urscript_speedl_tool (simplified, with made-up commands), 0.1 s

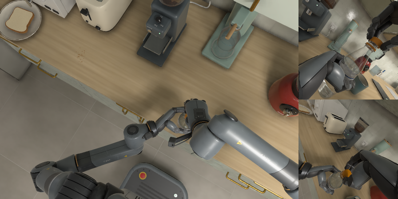R 113 934 164, -1 100 0, 0 0 100, 22, tips 15 25 123, 25 63 124, 6 64 125, -14 58 121. L 133 1063 159, 95 17 -27, -27 0 -96, 40, tips 16 -18 123, 26 -73 124, 6 -75 124, -16 -81 121. Camera 1183, -2 97 23, 100 2 0

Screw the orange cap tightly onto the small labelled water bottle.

right: speedl(in_tool([-0.013, 0.020, 0.002, 0.00, 0.00, 0.00]), a=5)
right: rq_move(234)
right: set_thumb([0.013, 0.001, -0.001])
right: set_index([0.000, 0.000, 0.000])
right: set_middle([0.000, -0.016, -0.017])
right: set_ring([0.000, 0.000, 0.000])
left: speedl(in_tool([0.000, 0.000, 0.000, 0.00, 0.00, 0.00]), a=5)
left: rq_move(189)
left: set_thumb([0.000, 0.000, 0.000])
left: set_index([0.000, 0.000, 0.000])
left: set_middle([0.000, 0.000, 0.000])
left: set_ring([0.000, 0.000, 0.000])
